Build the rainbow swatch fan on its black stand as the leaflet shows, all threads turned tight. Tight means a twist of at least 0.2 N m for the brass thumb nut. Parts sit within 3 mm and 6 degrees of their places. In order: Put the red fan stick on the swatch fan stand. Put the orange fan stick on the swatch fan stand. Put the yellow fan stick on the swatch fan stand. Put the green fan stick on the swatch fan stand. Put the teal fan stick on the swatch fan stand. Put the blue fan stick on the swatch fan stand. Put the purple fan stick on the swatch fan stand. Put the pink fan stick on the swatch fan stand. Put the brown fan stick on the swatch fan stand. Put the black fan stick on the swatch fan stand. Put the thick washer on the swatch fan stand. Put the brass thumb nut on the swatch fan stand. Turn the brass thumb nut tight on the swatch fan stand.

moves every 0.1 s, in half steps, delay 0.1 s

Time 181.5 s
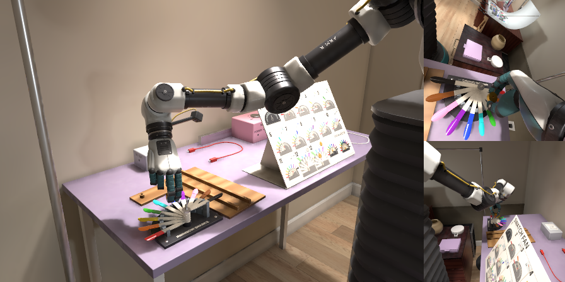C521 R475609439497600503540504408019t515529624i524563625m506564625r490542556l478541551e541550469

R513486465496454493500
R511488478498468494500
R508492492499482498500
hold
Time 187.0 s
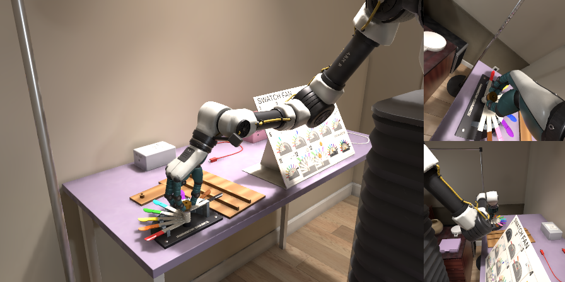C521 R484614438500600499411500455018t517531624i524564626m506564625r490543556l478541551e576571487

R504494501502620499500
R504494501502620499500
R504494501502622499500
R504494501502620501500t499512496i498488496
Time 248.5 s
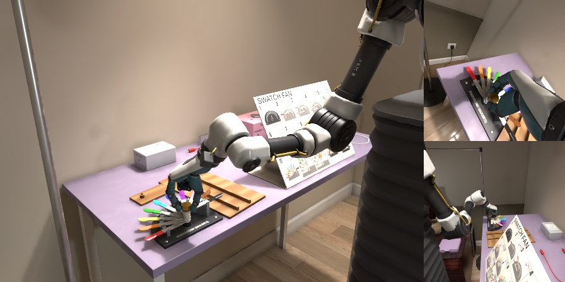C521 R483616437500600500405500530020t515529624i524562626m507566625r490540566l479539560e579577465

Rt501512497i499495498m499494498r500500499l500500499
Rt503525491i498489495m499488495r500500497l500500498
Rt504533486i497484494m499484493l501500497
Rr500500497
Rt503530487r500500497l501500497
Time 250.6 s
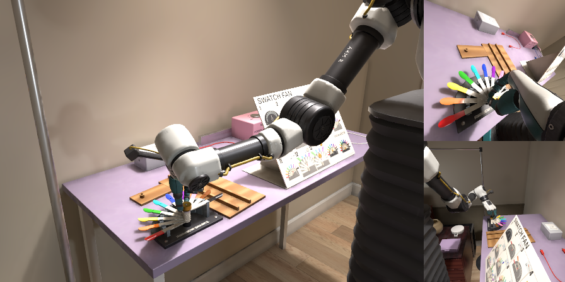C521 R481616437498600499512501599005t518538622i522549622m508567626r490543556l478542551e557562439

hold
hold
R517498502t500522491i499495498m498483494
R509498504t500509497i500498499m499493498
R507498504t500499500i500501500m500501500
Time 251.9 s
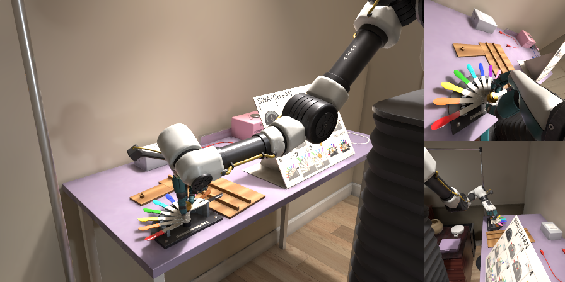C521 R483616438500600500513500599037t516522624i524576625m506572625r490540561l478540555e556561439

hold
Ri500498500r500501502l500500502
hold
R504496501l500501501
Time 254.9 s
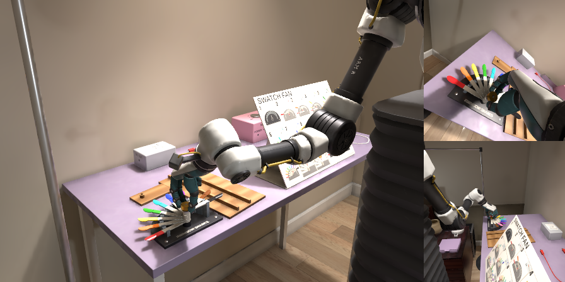C521 R484616437500600500433500574021t515529625i524565626m506564626r490540566l478539560e573574453

Rt502519493i499492497m500491495r500500497l501500498
Rt503530487i498486495m499486493
Rt504532486i498484495m499485493r500500497l501500497
Rm499485493r500500497l501500497
Ri497484495r500500497
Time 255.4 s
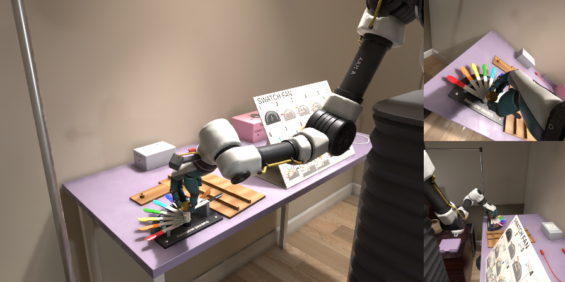C521 R484616437500600500433500574017t515532624i524565625m505563625r490540563l479539557e574574453

Rr500500497l500500498
Rr500500497l500500498
R502496499500516500500
R500496500500548500500r500501497l500501498
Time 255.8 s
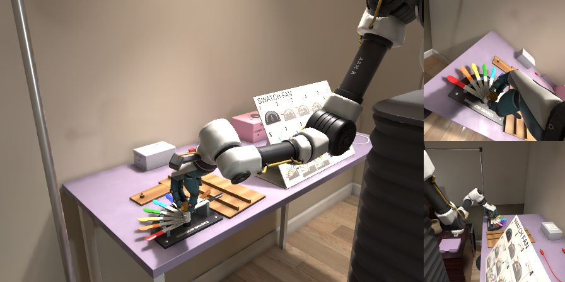C521 R484616437500600500433500574017t515532624i524565625m505562625r490540559l479539554e573574453

R500496500500574500500
R500496500500586500500
R502496501500588500500r499501499l500501498
R502494501502586499500t513531486i498487495m500484493
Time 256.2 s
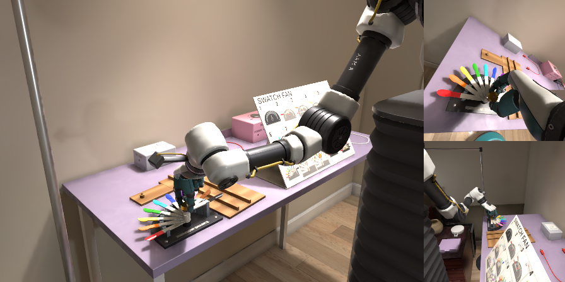C521 R483616437500600500475500597016t507532623i524562625m505564625r490541557l479540553e563567443

R504494501502568499500
R502494501500538500500t517530487i497486495m501486494r500502499l500501499
Rt519530487i496486494
Rt521529487i496485494
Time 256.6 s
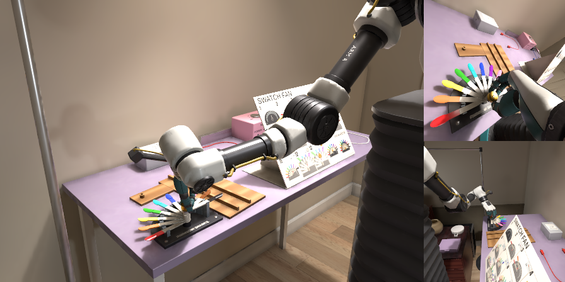C521 R484616438500600501513499599013t504534622i525562625m506561624r490542556l478542551e556561439

hold
Rt519529487i497484494m499490496
hold
Rt519529487m499491496
Rt520530486
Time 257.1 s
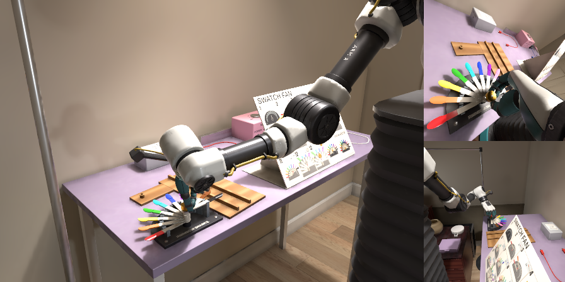C521 R485616438501600500513500599011t508535622i524563625m506558623r490543556l478542550e556561439

hold
Rt521530486i497483493
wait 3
Rt520530485i496481492m499494497
Rm500497498
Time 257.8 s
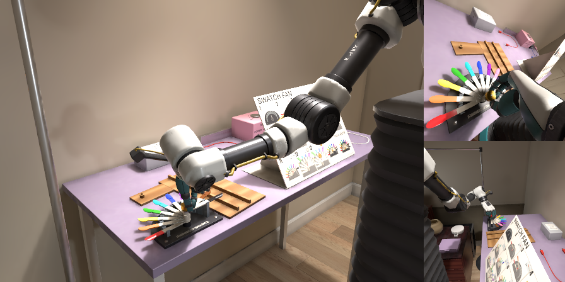C521 R485616437501600500513500599009t510535623i525564625m506555622r490543556l478542550e556561439

hold
Rm500499500
hold
hold
hold
hold
hold
hold
hold
Ri497479491
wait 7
Rm500499500
hold
hold
hold
hold
hold
Rm500500501
hold
hold
Rt518529487i498480492
Rt510514496i499490497
Rt500499500i499500500
Rt500498500i499503500m500503500
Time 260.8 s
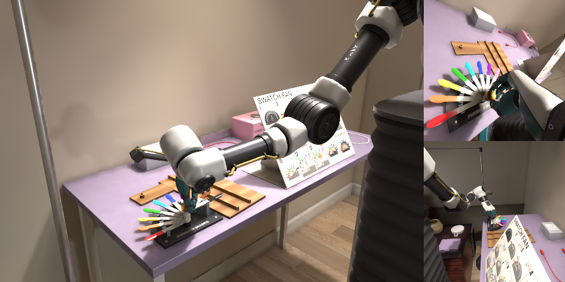C521 R485616437501600500513500599010t509535623i523564625m505555623r490543556l478542550e556561439

Rt501496500i500505500m500505500
Rt504488500i500513500m500517501r500499502l500499502
Rt507483501i501512501m501522502r500499504l500499503
Rt508484501i501506501m502522501r500497505l501498506
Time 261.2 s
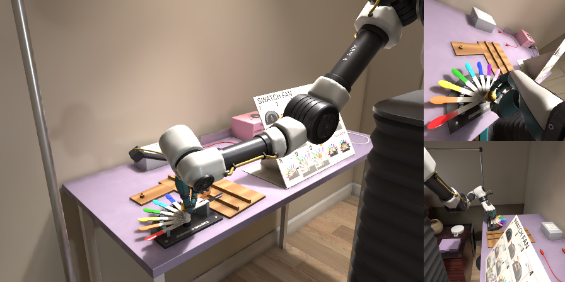C521 R484616438500600500514500599028t510526623i523573625m505565624r490542557l478541551e556561439

Rt504493501i501499500m501508501r500499506l501499503
Rt501500501m501500501
Rr500501504l500500502
R506484498t500503500r500500502
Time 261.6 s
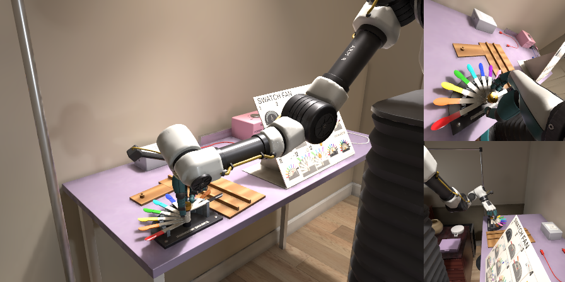C521 R483616438500600500513500599045t515516624i524575625m506577625r490541563l479540555e556561439

R508468500500498500500r500500502
R509452502500490500500l500500502
R507448502500478500500
R504448501500468500500
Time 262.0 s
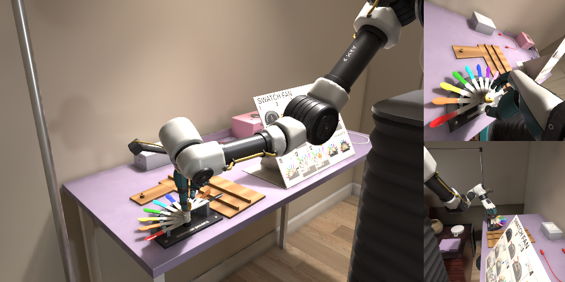C521 R484611438500600500511500599042t515518624i524575625m507576626r490541565l478540558e557562440

R504454499500462500500
R502456499500460500500l501499501
R502458499500458500500
R502460499500458500500
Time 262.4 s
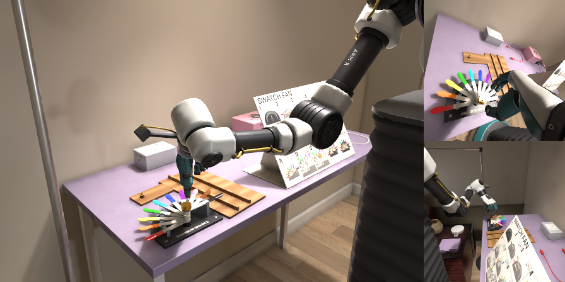C521 R484601438500600500483500599042t515519624i524575625m507576626r490541566l479539559e562567444

R502458499501458502500
R502460501501458502500
R502458501502458499500
R502462499502462499500
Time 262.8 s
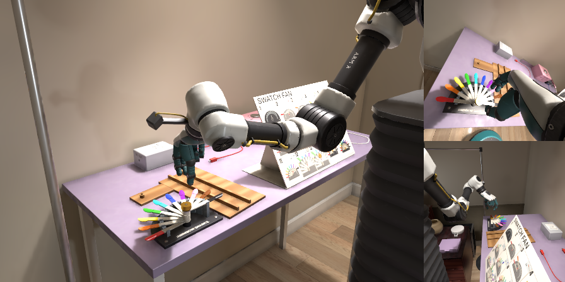C521 R484594438500600500456500590042t515519624i524575625m507576626r490541566l479539560e565570448

R502468499500468500500
R504478499500480500500
hold
R504494499500498500500
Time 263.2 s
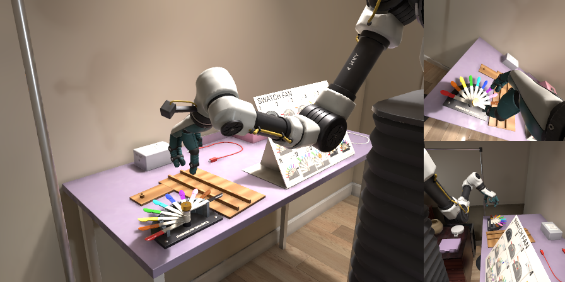C521 R484588438500600500440500580042t515519624i524575625m507576626r490541566l479539560e566571451

R502498499
R502498499
hold
hold
R501496498
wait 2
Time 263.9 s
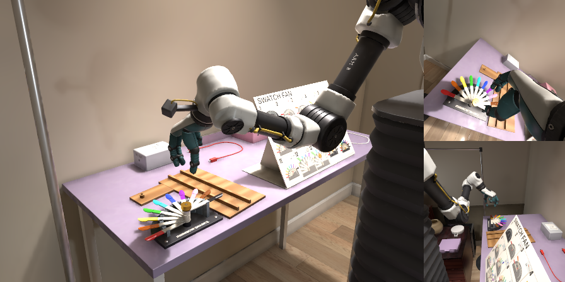C521 R484588438500600500439500579042t515519624i524575625m507576626r490541566l479539560e566571450

hold
hold
hold
hold
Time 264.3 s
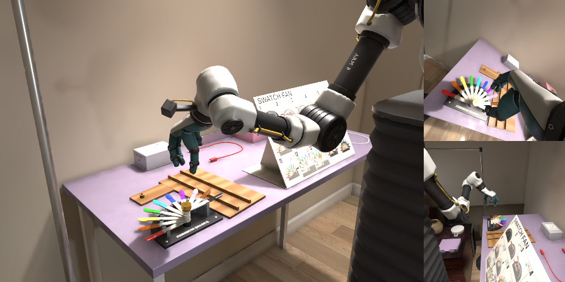C521 R484588438500600500439500579042t515519624i524575625m507576626r490541566l479539560e566571450

hold
hold
hold
hold
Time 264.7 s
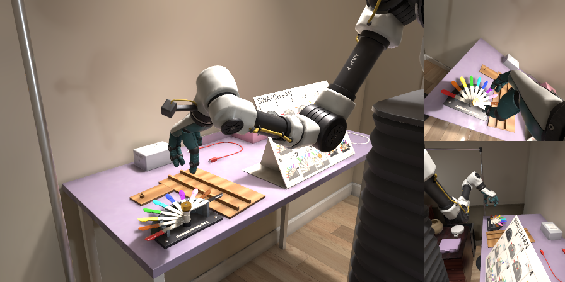C521 R484588438500600500439500579042t515519624i524575625m507576626r490541566l479539560e566571450

done
